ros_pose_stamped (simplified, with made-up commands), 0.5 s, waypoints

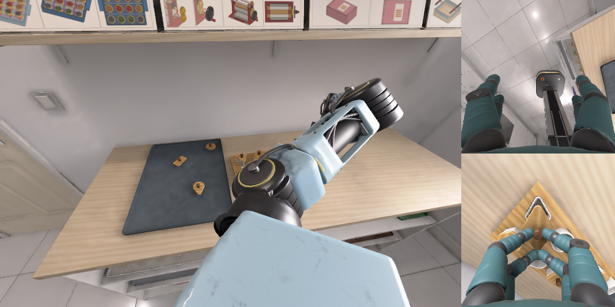R -106 -743 110, 0 0 -100, 20 98 0, 9, tips 19 -13 131, 19 13 131, -19 6 128, -19 -6 128. L 546 191 311, 0 0 -100, 0 -100 0, 112, tips 19 66 131, 19 -66 131, -19 -66 131, -19 66 131. Base. Head -70 42. Camera 81 -80 578, 25 -70 -67, -94 -34 0
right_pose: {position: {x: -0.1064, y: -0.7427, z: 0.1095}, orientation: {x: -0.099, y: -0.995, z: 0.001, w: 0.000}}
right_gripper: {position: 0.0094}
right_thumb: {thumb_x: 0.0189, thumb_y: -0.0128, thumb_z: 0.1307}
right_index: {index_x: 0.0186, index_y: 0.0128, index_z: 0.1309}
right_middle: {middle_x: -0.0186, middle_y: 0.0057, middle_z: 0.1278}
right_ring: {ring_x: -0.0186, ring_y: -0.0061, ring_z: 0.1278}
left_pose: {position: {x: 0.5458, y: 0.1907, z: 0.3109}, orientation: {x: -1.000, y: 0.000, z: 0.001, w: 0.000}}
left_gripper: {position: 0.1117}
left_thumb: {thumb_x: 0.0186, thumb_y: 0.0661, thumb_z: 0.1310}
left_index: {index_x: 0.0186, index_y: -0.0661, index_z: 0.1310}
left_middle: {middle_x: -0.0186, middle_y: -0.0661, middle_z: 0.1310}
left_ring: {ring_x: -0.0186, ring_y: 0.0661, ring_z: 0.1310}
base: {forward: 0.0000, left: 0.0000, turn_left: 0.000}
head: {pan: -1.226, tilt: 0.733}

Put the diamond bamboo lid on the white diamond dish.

right_pose: {position: {x: -0.1207, y: -0.7404, z: 0.0770}, orientation: {x: -0.095, y: -0.995, z: -0.002, w: -0.004}}
right_gripper: {position: 0.0000}
right_thumb: {thumb_x: 0.0189, thumb_y: -0.0024, thumb_z: 0.1268}
right_index: {index_x: 0.0186, index_y: -0.0033, index_z: 0.1239}
right_middle: {middle_x: -0.0186, middle_y: -0.0014, middle_z: 0.1247}
right_ring: {ring_x: -0.0186, ring_y: 0.0010, ring_z: 0.1247}
left_pose: {position: {x: 0.5447, y: 0.1899, z: 0.3116}, orientation: {x: -1.000, y: 0.000, z: 0.001, w: 0.000}}
base: {forward: 0.0002, left: 0.0001, turn_left: 0.000}
head: {pan: -1.225, tilt: 0.733}
